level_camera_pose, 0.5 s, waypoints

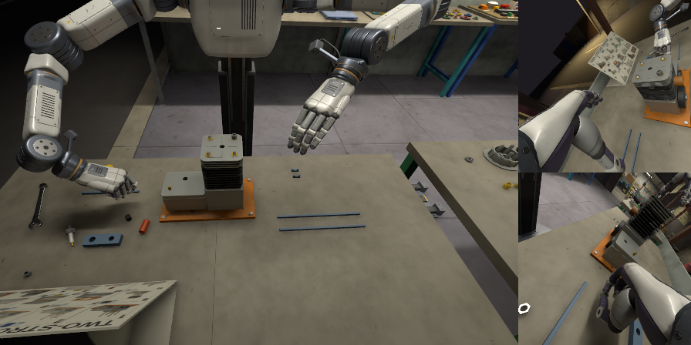R -373 588 453, 6 100 1, 98 -6 16, 1, tips 17 34 106, 19 57 108, 7 44 64, -10 41 57, -21 41 52. L 132 353 460, -11 98 -13, 64 18 75, 96, tips 15 19 119, 21 -112 121, 4 -112 122, -12 -113 118, -28 -111 98. Base. Camera 626, 3 72 69, 100 -5 0
R407647363506600501598494516001t500500500i500500500m500500500r500500500l500500500 L533588365489598487564518575096t500500500i500500500m500500500r500500500l500500500 B500500500

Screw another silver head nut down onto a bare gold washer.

R428624367505600500599495513000t500506497i501493497m500501498r499501499
